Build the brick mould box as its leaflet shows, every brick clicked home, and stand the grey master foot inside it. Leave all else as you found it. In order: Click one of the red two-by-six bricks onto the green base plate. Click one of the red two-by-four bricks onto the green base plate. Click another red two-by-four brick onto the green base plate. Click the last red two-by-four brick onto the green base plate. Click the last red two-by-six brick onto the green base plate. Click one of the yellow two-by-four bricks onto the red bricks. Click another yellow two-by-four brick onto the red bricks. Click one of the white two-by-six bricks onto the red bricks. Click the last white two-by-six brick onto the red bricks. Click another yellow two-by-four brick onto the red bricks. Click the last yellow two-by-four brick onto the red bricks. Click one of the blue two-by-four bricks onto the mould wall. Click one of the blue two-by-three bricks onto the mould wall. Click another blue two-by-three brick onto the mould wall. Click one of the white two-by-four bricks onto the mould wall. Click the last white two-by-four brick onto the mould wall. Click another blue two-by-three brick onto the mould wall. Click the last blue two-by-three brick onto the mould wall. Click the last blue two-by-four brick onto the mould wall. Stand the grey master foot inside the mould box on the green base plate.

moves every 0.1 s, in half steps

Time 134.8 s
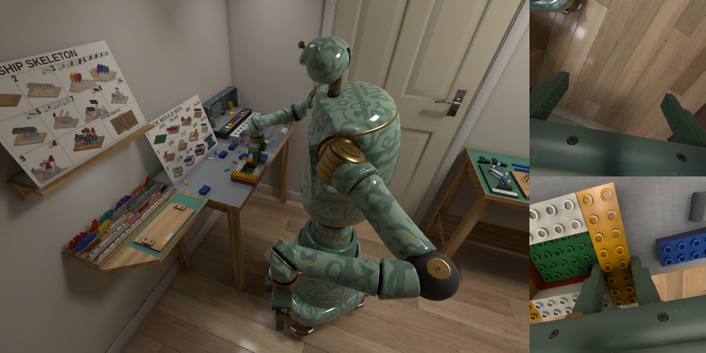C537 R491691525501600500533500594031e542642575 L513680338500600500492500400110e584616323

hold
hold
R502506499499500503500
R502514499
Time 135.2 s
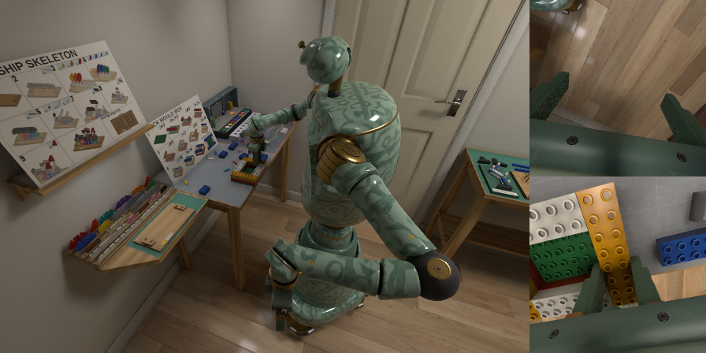C537 R491691525500600500533500594031e543642575 L513680338500600500492500400110e584615323

R504518498
R502524499
hold
hold
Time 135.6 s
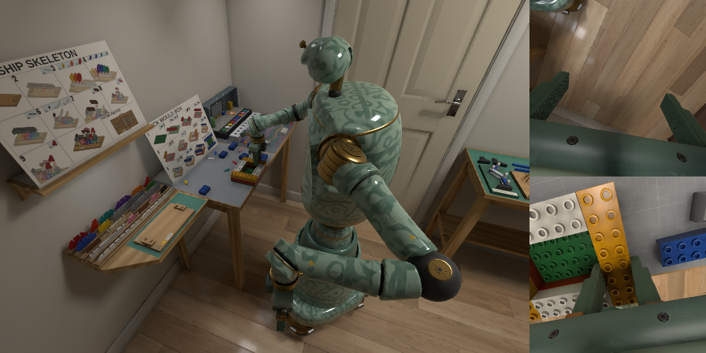C537 R491691525499600500533500594031e543643575 L514680338500600500492500400110e584615323

R504514498
R504504498
R504502498
hold
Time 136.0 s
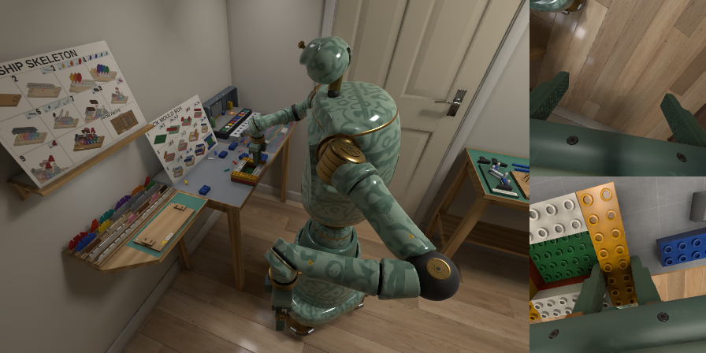C537 R491691525499600500533500594031e543642575 L513680338500600500492500400110e584616323

hold
hold
R502510499
R502516499498500501500
R502522499
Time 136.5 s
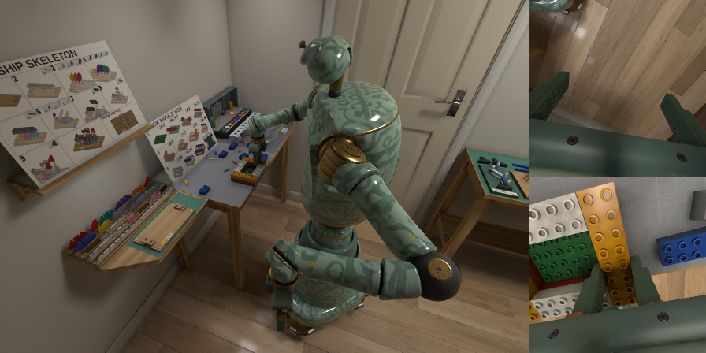C537 R491691524499600500533500594031e543642575 L514680338500600500492500400110e584615323

R502528499
R502528499499500498500
R502526499
R504518498
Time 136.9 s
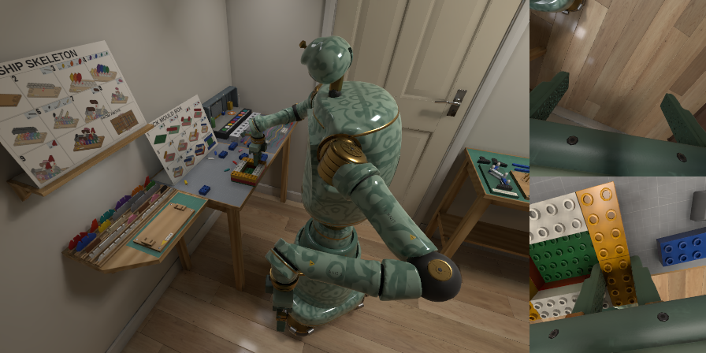C537 R491691524498600500533501594031e544642575 L514681338500600500492500400110e584615323

R504508498
R504506498
hold
hold
R500500500500500500500
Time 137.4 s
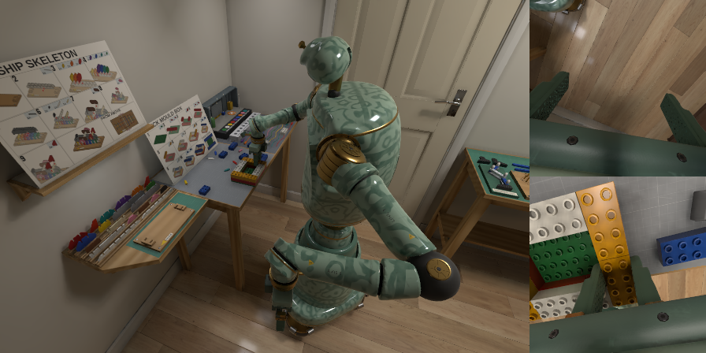C537 R491691524498600500533501594031e543642575 L513680338500600500492500400110e584616323

hold
hold
hold
R500500500500500500510
hold
